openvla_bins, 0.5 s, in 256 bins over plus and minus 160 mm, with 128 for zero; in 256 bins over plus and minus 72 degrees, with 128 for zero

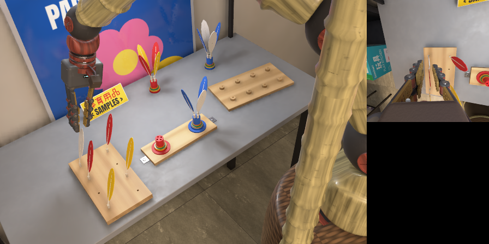R -277 -4 1029, -18 81 55, 79 -22 57, 22. Base. Camera 873, -7 -71 -70

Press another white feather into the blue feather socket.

125 140 135 129 129 128 42 128 128 128
